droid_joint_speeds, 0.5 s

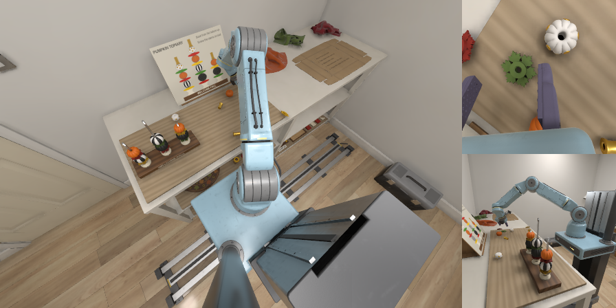R joints 33 58 12 75 -69 79 -71, 553 -357 84, -35 -42 -84, -77 64 0, 66. Torso joints 555. Camera -8 147 702, 37 -27 -89, -58 -81 0

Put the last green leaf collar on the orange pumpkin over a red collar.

[0.01, 0.02, 0.00, -0.02, 0.00, -0.01, -0.01, 0.08, 0.000]
